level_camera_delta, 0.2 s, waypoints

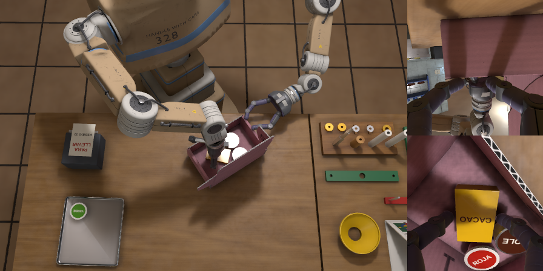R 56 1277 344, 10 99 -2, 23 0 97, 55, tips 0 -36 146, 0 36 147. L 168 1220 442, -83 20 -51, 52 -1 -85, 27, tips 0 22 145, 0 -22 146. Base. Camera 2103, 0 95 31, 100 0 0

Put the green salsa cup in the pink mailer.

R500500500500500500501t500499500i500500500 L501505501501500499499t500500500i500500500 B500500500
